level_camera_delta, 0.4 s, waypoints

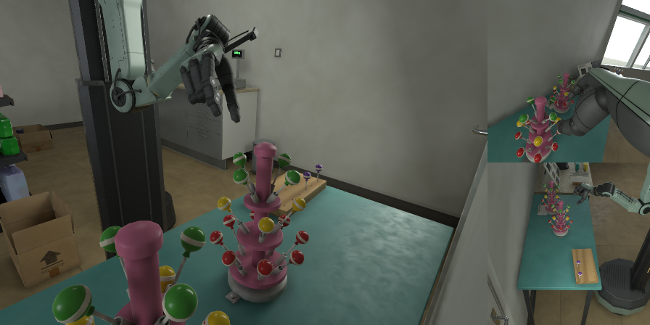R -31 93 533, 34 83 -43, -39 -29 -87, 39, tips 19 17 149, 19 97 150, 8 52 89, -13 49 79. Base. Camera 418, 1 35 94, 100 -3 0

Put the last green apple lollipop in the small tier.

R492483508500500501501t500500500i500499500m500500500r500500501 B500500500
